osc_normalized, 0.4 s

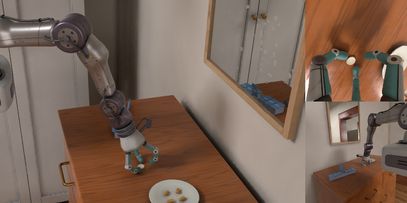R 501 -220 929, 38 -19 -91, 2 -98 21, 39, tips 0 -26 111, 23 13 111, -23 13 111. Camera 176 -1225 1727, 29 83 -48, 95 -31 3

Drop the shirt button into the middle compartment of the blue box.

[-0.009, 0.003, -0.040, 0.000, 0.000, 0.000, 0.35, 0.000, -0.001, 0.007, 0.000, 0.000, 0.000, 0.000, 0.000, 0.000]
